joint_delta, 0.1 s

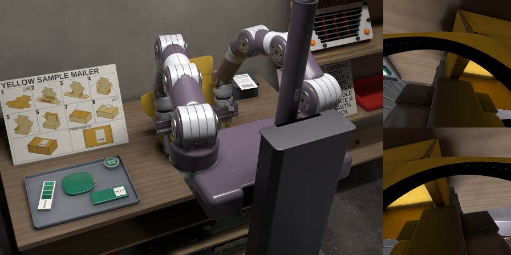R joints -7 58 36 57 2 43 5, 455 -128 891, -26 -1 -97, 2 -100 1, 14. L joints -11 76 -2 81 5 41 8, 453 103 893, -28 0 -96, 0 -100 0, 13. Torso joints 868. Base. Camera -860 648 2050, 72 -35 -60, -41 -91 3

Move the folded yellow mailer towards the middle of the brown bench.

R498503498498496506503498 L500497501504497493502497 B500499500
